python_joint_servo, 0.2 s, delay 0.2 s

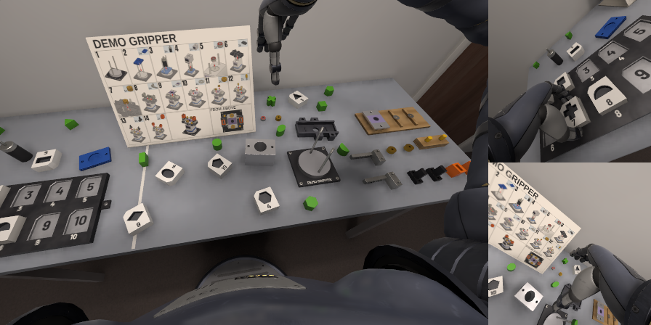R joints 108 40 -77 115 -103 97 -107, 495 -119 286, 0 0 -100, 100 0 0, 96, tips 15 -12 123, 21 106 124, 4 106 125, -13 107 122, -28 104 102. L joints 57 115 -87 100 121 -27 -32, 327 618 31, 0 0 -100, -100 -2 0, 59, tips 15 -8 125, 24 -82 125, 7 -82 125, -10 -43 56, -22 -42 51. Torso joints 625. Base. Camera 120 -10 504, 54 -8 -84, -15 -99 0
right.servo_j([1.878, 0.701, -1.342, 2.013, -1.801, 1.685, -1.872])
right.gripper.move(0.096)
right.move_thumb(0.015, -0.012, 0.123)
right.move_index(0.021, 0.106, 0.124)
right.move_middle(0.004, 0.106, 0.125)
right.move_ring(-0.013, 0.107, 0.122)
right.move_little(-0.028, 0.104, 0.102)
left.servo_j([0.990, 2.012, -1.517, 1.753, 2.116, -0.468, -0.563])
left.gripper.move(0.059)
left.move_thumb(0.015, -0.008, 0.125)
left.move_index(0.024, -0.082, 0.125)
left.move_middle(0.007, -0.082, 0.125)
left.move_ring(-0.010, -0.043, 0.056)
left.move_little(-0.022, -0.042, 0.051)
torso.move(0.625)
base.move(0.000, 0.000, 0.000)

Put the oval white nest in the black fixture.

right.servo_j([1.878, 0.702, -1.341, 2.014, -1.801, 1.685, -1.872])
left.servo_j([0.995, 2.052, -1.431, 1.794, 2.109, -0.559, -0.560])
left.gripper.move(0.071)
left.move_thumb(0.015, -0.003, 0.125)
left.move_index(0.024, -0.090, 0.125)
left.move_middle(0.007, -0.090, 0.125)
left.move_ring(-0.010, -0.041, 0.062)
left.move_little(-0.022, -0.039, 0.056)
